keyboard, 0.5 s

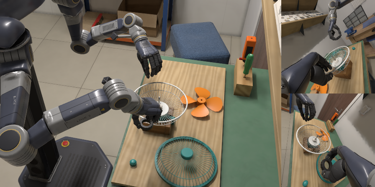R 16 843 742, 0 100 0, 81 0 59, 39, tips 15 21 124, 23 74 125, 6 76 125, -10 43 56, -22 42 51. L 31 878 1035, 18 88 -43, -35 47 81, 10, tips 15 -33 124, 22 -58 127, 4 -59 125, -12 -61 121, -28 -69 108. Base. Camera 1052, 0 69 72, 100 0 0

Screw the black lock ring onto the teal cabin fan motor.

R> d37 f10 w106 q14 x15 L> d44 r27 w90 i15 q11 j9 z22 thumb 0 2 0 index -1 -4 -1 middle 0 -5 0 ring 0 -3 0 little 0 2 0
